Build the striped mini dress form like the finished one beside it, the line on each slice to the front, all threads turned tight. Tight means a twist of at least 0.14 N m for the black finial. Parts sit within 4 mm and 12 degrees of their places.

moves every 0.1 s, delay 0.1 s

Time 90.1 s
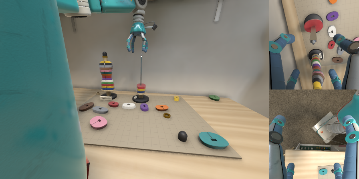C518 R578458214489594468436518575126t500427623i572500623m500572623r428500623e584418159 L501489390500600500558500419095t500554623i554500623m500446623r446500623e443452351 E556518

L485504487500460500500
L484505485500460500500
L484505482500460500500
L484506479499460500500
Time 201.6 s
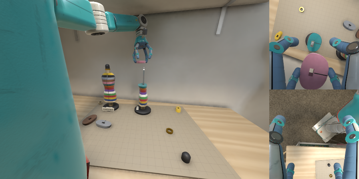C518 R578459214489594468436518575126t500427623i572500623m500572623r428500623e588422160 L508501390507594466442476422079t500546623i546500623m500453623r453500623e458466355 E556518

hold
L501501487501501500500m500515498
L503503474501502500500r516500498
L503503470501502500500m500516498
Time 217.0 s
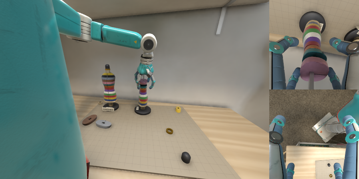C518 R578459214489594468436518575126t500427623i572500623m500572623r428500623e588422160 L510537376496594533438523425078t500546623i546500623m500454622r454500623e441472355 E556518

L499503499499500500500
Lm500531494
hold
hold
Lt500508500i508500500m500524497r521500497
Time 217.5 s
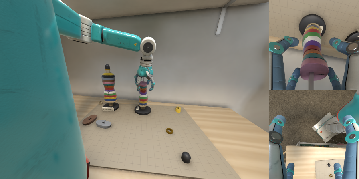C518 R578459214489594468436518575126t500427623i572500623m500572623r428500623e588422160 L510539376496595531438522425079t500546623i546500623m500453623r455500623e442473355 E556518

Lt500513500i513500500m500518500r515500500
Lm500516501r513500501
Lm500513501r511500501
Lm500511501r509500501
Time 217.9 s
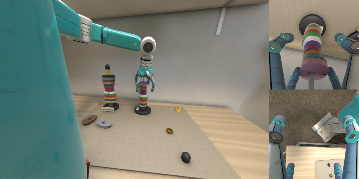C518 R578459214489594468436518575126t500427623i572500623m500572623r428500623e588422160 L510538376496595531438522425091t500558623i557500623m500453624r453500624e442473355 E556518

Lm500509501r506500501
Lm500507500r504500500
Lm500505500r502500500
Lm500502500r500500499
Lm500500499r498500500
Lm500498499r497500499
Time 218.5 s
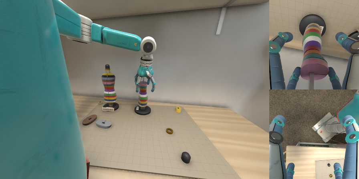C518 R578459214489594468436518575126t500427623i572500623m500572623r428500623e588422160 L510538376496595531438522425093t500559623i558500623m500452625r451500625e442473355 E556518

Lm500496499r495500499
Lm500495499r494500499
L499498500m500494499r493500499
Lm500494499
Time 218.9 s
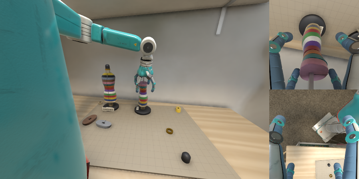C518 R578459214489594468436518575126t500427623i572500623m500572623r428500623e588422160 L510539376496595531438522425097t500559623i558500623m500448624r446500624e442473355 E556518

Lm500495499r496500499
Lm500496500
Lr499500500
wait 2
L500494495
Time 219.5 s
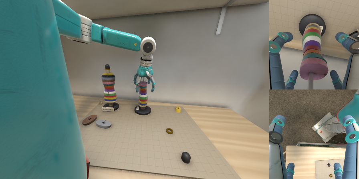C518 R578459214489594468436518575126t500427623i572500623m500572623r428500623e588422160 L510538376496595531438522424104t500559623i558500623m500441623r441500623e442473355 E556518

L501484488
L501481476499500500500
L499488463498501500500
L489498459495503500500
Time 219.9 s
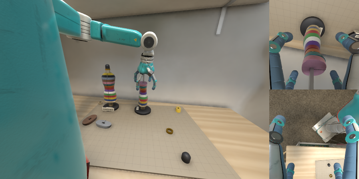C518 R578459214489594468436518575126t500427623i572500623m500572623r428500623e588422160 L511534370496595530438522424104t500559623i558500623m500441623r441500623e441471355 E556518

L474506465491505499500
L461514474490506499500
L452521483492507500500
L449524489493506500500
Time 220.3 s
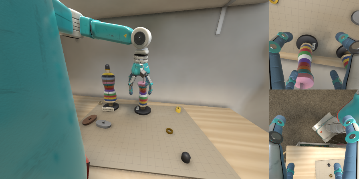C518 R578459214489594468436518575126t500427623i572500623m500572623r428500623e588422160 L501537355499598520433515427104t500559623i558500623m500441623r441500623e431469353 E556518

L448525493495505500500
L448524496496504500500
L448524497496503500500
L448524497496502500500
